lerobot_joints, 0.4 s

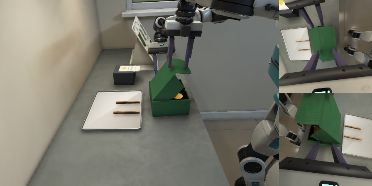R joints 74 31 -79 58 -71 81 -84, 556 -143 89, -14 51 -85, 96 27 0, 50. L joints 103 5 -97 79 -81 86 0, 481 -27 207, 9 2 -100, -96 -28 -9, 56. Torso joints 388. Base. Camera 433 732 523, 23 -83 -51, -97 -24 -5
{"right_j1.pos": 74.1, "right_j2.pos": 31.2, "right_j3.pos": -79.0, "right_j4.pos": 57.5, "right_j5.pos": -70.9, "right_j6.pos": 80.6, "right_j7.pos": -84.1, "right_grip.pos": 39, "left_j1.pos": 102.9, "left_j2.pos": 5.0, "left_j3.pos": -97.3, "left_j4.pos": 79.4, "left_j5.pos": -81.3, "left_j6.pos": 86.3, "left_j7.pos": -0.4, "left_grip.pos": 44, "t1.pos": 387.6, "forward.pos": 0.0, "left.pos": 0.0, "turn_left.pos": 0.0}

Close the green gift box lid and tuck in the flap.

{"right_j1.pos": 73.1, "right_j2.pos": 31.0, "right_j3.pos": -79.1, "right_j4.pos": 57.3, "right_j5.pos": -71.3, "right_j6.pos": 79.5, "right_j7.pos": -84.4, "right_grip.pos": 39, "left_j1.pos": 101.0, "left_j2.pos": 3.1, "left_j3.pos": -98.6, "left_j4.pos": 78.7, "left_j5.pos": -82.6, "left_j6.pos": 84.9, "left_j7.pos": 0.0, "left_grip.pos": 44, "t1.pos": 387.5, "forward.pos": 0.1, "left.pos": 0.0, "turn_left.pos": 0.0}
